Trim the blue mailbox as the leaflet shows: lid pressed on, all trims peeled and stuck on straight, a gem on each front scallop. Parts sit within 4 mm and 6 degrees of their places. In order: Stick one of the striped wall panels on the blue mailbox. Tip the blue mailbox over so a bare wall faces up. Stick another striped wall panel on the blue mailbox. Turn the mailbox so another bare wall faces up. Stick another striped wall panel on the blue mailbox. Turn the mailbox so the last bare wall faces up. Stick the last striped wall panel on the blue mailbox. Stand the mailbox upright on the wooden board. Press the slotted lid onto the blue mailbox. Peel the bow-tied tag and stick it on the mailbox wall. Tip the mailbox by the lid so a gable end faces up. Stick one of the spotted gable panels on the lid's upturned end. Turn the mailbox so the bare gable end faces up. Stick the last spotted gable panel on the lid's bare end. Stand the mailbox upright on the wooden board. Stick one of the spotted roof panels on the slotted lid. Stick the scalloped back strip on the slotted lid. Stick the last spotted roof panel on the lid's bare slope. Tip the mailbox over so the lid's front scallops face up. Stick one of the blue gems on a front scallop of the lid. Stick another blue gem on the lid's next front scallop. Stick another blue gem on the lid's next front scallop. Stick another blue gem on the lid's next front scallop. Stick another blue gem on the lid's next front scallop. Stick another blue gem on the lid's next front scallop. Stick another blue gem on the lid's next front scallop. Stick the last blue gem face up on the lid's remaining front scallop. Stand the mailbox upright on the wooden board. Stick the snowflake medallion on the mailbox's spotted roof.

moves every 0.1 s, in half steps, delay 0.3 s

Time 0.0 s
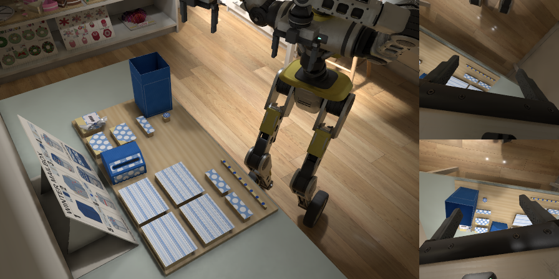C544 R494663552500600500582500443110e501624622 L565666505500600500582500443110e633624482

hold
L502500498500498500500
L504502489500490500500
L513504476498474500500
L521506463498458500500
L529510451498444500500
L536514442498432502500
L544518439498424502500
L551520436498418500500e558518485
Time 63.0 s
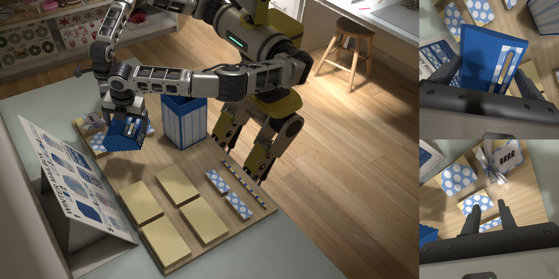C544 R415723519496600498472501596034e438649585 L439708475492598516598511485103e516651460

R485516494 L563448557476404487500
L566458563475404492500
R500500498500500500500 L568470567473404496500
L570480566469404498500e521438558
L571492568468404503500e518440570
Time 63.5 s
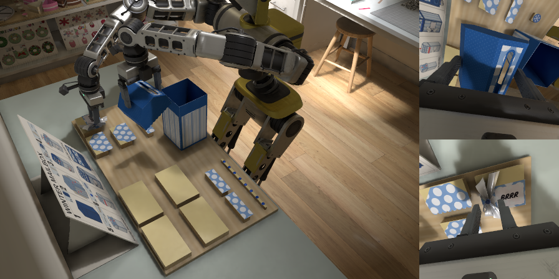C544 R400738519494600496445500584034e437661580 L453688487504600497573499568103e520632468

L569502569466406505500e517448576
L564510563467414507500
L555514557469426509500
L540512541477446507500
L526508526485464506500
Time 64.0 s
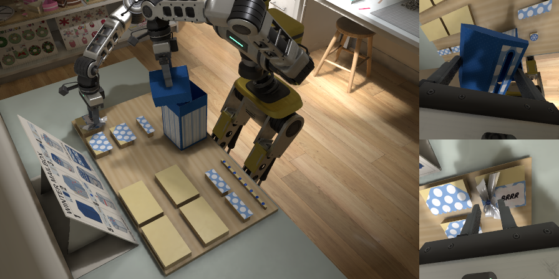C544 R400738518494600496445500584034e437661580 L474683507518596477485526595103e526616485

L512506512492482503500e499500510
hold
hold
hold
L498502498
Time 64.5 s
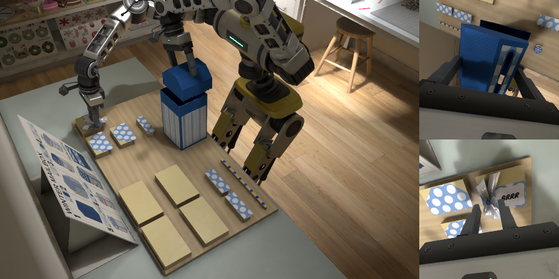C544 R400738518494600496445500584034e437661580 L484686516524592468444540573103e527611497

L493504495
L489508494
L487510492
L489512492
L491514493
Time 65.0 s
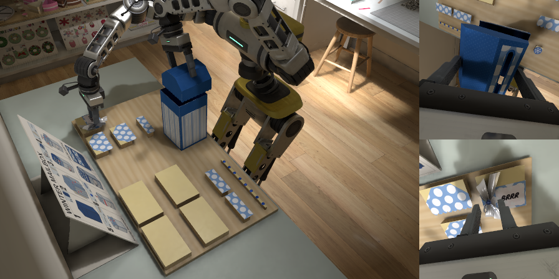C544 R400738518494600496445500584034e437661580 L483686516524592468444540573103e527612497

L495514497
L498512498
L500508500
L500504500
L500502500
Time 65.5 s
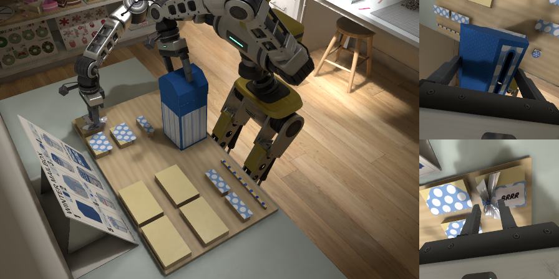C544 R400738518494600496445500584034e437661580 L480690514524592468444540573104e524614496

hold
hold
L500504500
L500510500
L500516500
L500522500
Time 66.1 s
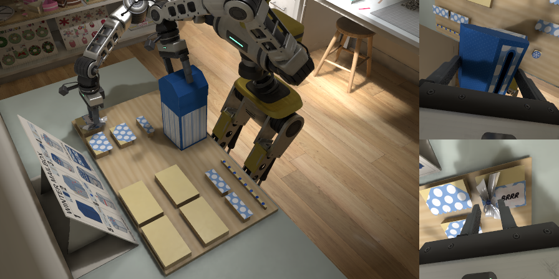C544 R400738518494600496445500584034e437661580 L480691514524592468444540573104e524614496

L500526500
L500526500e487512492
L500524500e486516486
L500522500e488516486
L500518500e491510491
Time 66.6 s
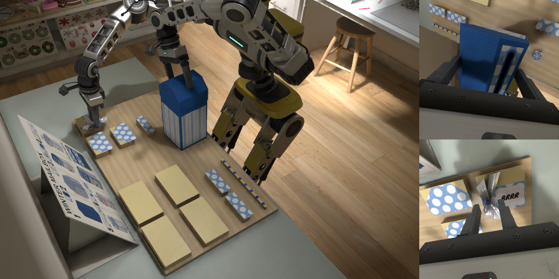C544 R400738518494600496445500584034e437661580 L480696514524592468444540573104e522615496

L500514500
L500510500
L500510500
L500510500
hold
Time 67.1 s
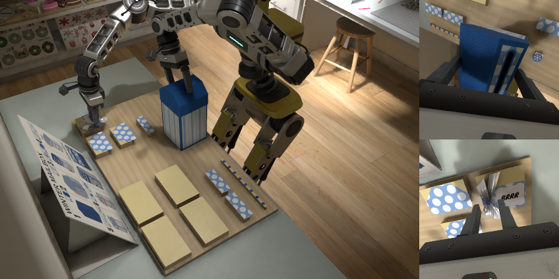C544 R400738518494600496445500584034e437661580 L480700514524591468444540572104e519618494

hold
L500500500500500500500
hold
hold
hold
L500500500
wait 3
R500506500 L500500500500500500510
R500514500
R500522500 L496494503
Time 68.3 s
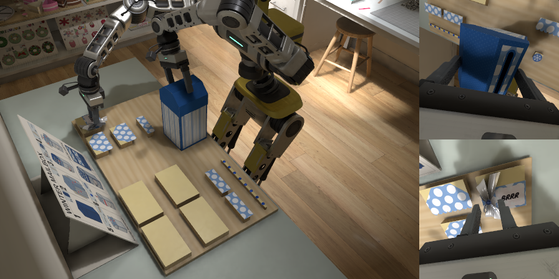C544 R400738518494600496445500584034e437661580 L480700514524592468444540572104e519618494

R500526500 L495486507502500500500
R500522500 L495472509507500503500
R500516500 L497458505514500510500
R500508500 L503456495525500521500
R500504500500500500478 L512464484539500529500
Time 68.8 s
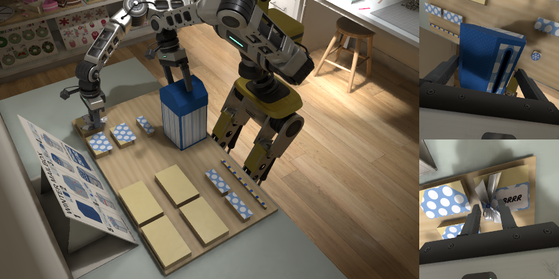C544 R400743518494600496445500584034e437663579 L480698515524592469444539573110e519618494

L520480473546500536500
L522498470548500537500
L517518479539500529500
L510532488527500518500
L502538498514500510500
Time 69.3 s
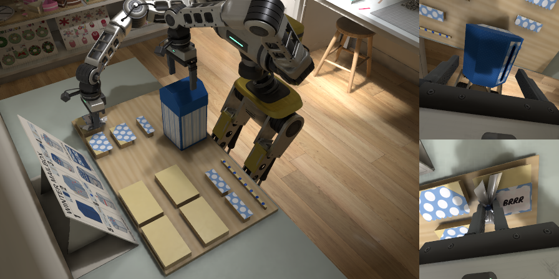C544 R400745518494600496445500584016e437664579 L482690512500600499439501579110e535613475

R500500500 L496536503505500503500
L497526505
L499514504
L500506500
L500502500500500500492
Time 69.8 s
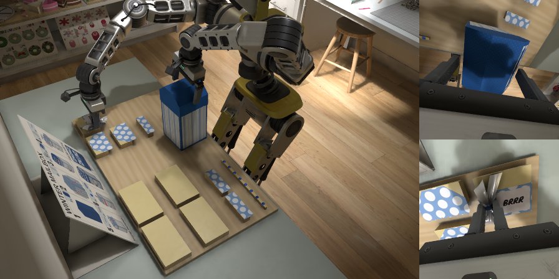C544 R400745518494600496445500584016e437664579 L484698510487598517441479578110e545619460

hold
L500500500500500500492
hold
hold
R500498500 L500500500500500500492
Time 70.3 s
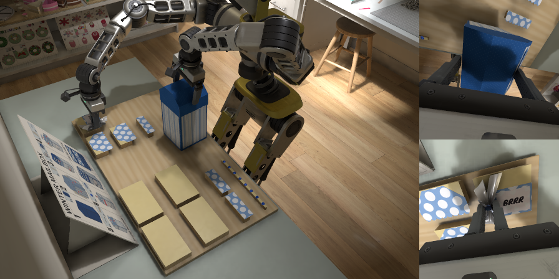C544 R400745518494600496445500584016e437664579 L484699510488598517441479578101e544620460

R500496500
R502488500500498500500
R508478501500494500500
R522462501498486498500 L502496498
R542448500495474497500 L505490493505500503500
R571438500493458495500 L515484480514500510500
R595436500493446495500 L527484464523500519500e586530441
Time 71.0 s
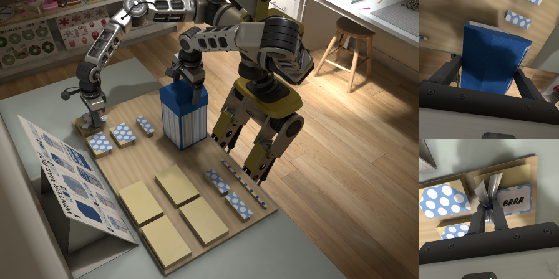C544 R400743518494600496444500583016e437663580 L484699510487598517441479578100e544620460

R603442499491442495500 L537490450532500526500e618554426
R601452501491444495500 L544498445539500529500e636590421
R601460501491446495500 L544510445543500532500e641626429
R605462499489444496500 L543524447545500534500e640652449
R609464498488444498500 L541532448548500535500e633650482
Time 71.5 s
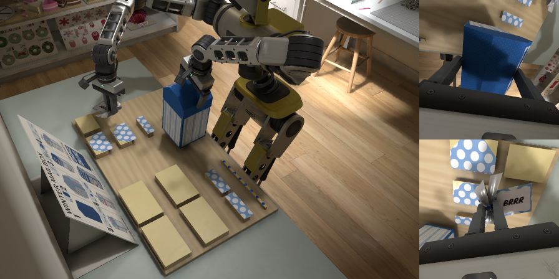C544 R420727518500599489416506554016e437652592 L489696503475591532445459573100e561627448

R609468498486446498500 L536544454548500535500
R609470500486446498500e505486507 L531554461548500535500
R609474498484444500500 L524562468543500534500
R611480496484444502500 L519566475539500533500
R610486494482446503500e499500492 L512566482535500529500e480522491
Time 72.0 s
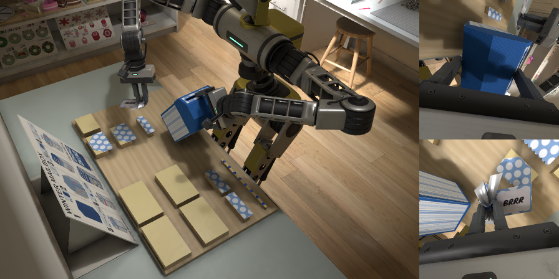C544 R449717518509598480401510505016e438647599 L500703489451557565465418545100e597664438

R608492494482448503500e502496475 L506556489528500522500e467524485
R596496494484454502500 L501542496518498515500e468522489
R572500493488466502500 L500524498e481510493
R544504496492480501500 L500510500503500504500e494508499
R518502499496492499500
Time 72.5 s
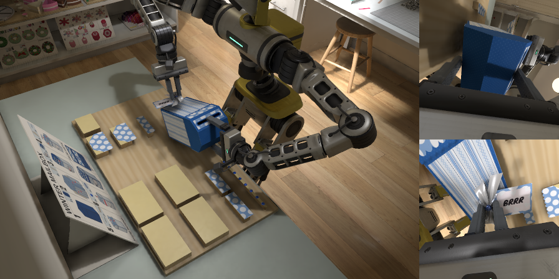C544 R475712517518595473409505459016e439644596 L504719483441519578488402515100e599674439

R504500499
hold
hold
R500504500500498500500
R502508498
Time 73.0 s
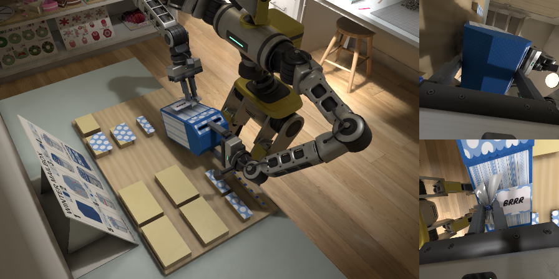C544 R489712516523593470420500440016e439644592 L504723483439511579494401509100e597676438

R501512496500498502500
R503516495498498502500
R505516495498498500500
R503516495
R502512498
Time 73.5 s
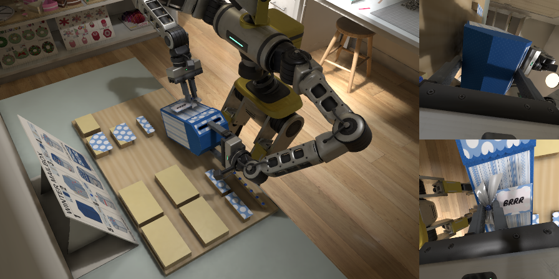C544 R489713516523593470421500439016e439645591 L504723483440511579493401509100e597676438

R500506498
hold
hold
hold
R502502500500498500518
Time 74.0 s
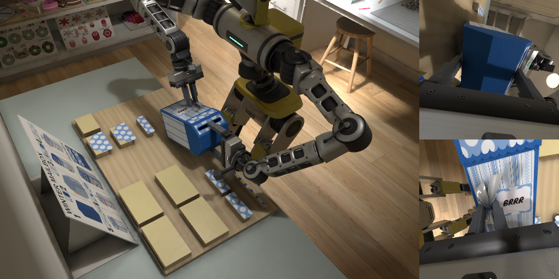C544 R490717515523592470422499438016e439646589 L504724482440511579493401509100e597676438

hold
hold
R500500500
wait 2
R498492500
R495484505500500502500
R483472511501502504500
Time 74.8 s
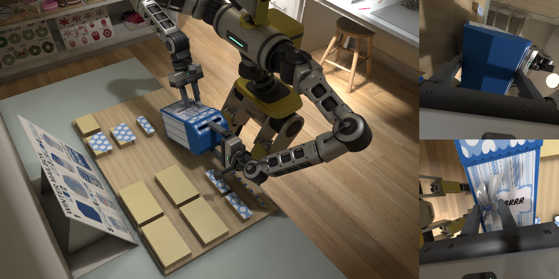C544 R490717515523593470422499437034e439647589 L504723483440511579493401509100e597676438

R468466515499504508488
R442468519497506519500
R418478522496508527500
R398498523497510533500e507484549 L500492500
R386518521497510537500e504492542 L500482500495500497500
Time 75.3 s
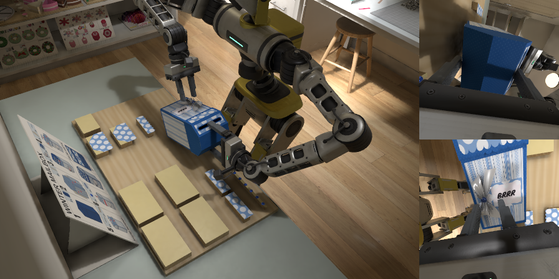C544 R485710517518593469421495439022e439644594 L504723483440511579493401509100e597676438

R383534515496510539500e498506531 L499462504486502490500
R385544513496512539500e495514519 L495442509477502483500
R395548511497512535500e493518509 L490434514468500476500
R406546510497510533500 L485434518463500471500
R416542506496508531500 L479438525461500467500
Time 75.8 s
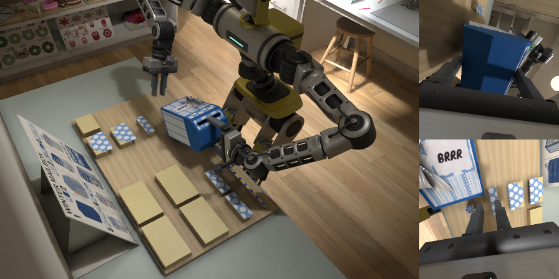C544 R456714522485593465422467447022e440642606 L504718483441520578488402516100e600674439

R422540507496508529500 L473444534457500466500
R428538507498508525500 L466450541454498464500
R444530504499506518500 L459460549452498465500
R462520504498504514500e490532501 L456470555452500465500e336402498
R478510503e493528507 L450484560453512467500e315424517
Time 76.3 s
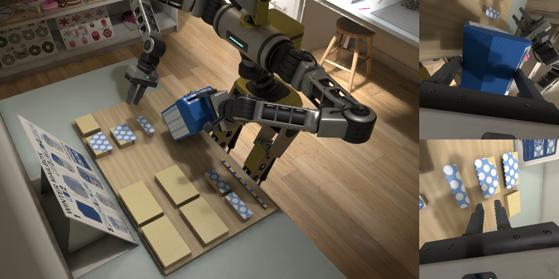C544 R432725525457583465430445454022e438648607 L499701490453563562463422551100e597668438

L446496560453530470500e310436544
R500502500500500502500 L455504553461554480500e339456558
R502500500 L470504541470578488500
L483504525481594497500
L493502509494600503500
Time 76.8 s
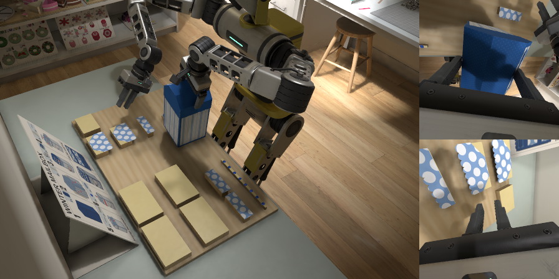C544 R425729525449579466434439457022e436655607 L486696505484594529457467584100e553645439

L511498492504600512500
L531492477509596523500
L548492457517580536500
L559496437530556542500
R503504495 L566504426537536545500
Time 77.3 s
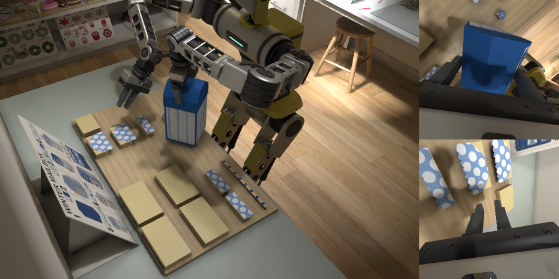C544 R425729526448579466434438457022e436655607 L484696509503597523531478592100e534647447

R510512486 L566518428541518543500
R515520480 L565528434540506541500
R524532468 L562540438542500540500
R530544455 L560550441542500540500
R530544455 L554560443542500540500
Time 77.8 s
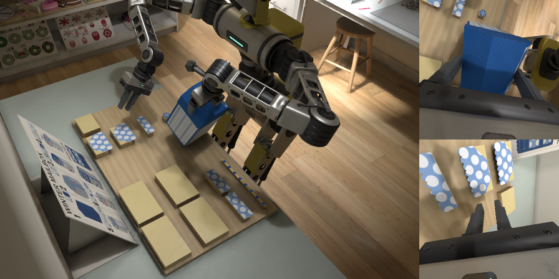C544 R426730524449579466434438456022e435655605 L499697493482585550577481560100e571666433

R521536465 L547572449540500541500
R513524478 L539574460534500537500
R506512489 L526564472524500529500
L516544486515500518500
L505524495507500509500
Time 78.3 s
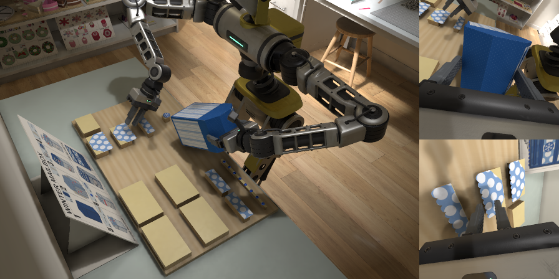C544 R433740514448579466435438456022e435662591 L515713476454543578583490555100e609672444

R500500502 L502510500
hold
L500500500
hold
hold
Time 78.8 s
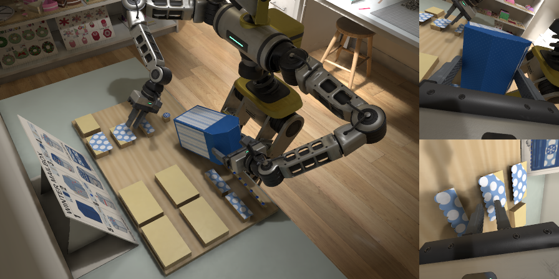C544 R433741513448579466434438457022e435663589 L518722473450529581584494554100e608673444

R498502498
R495506497
R493512495
R491516495
R491516493
R491516493e501504492
R493512495
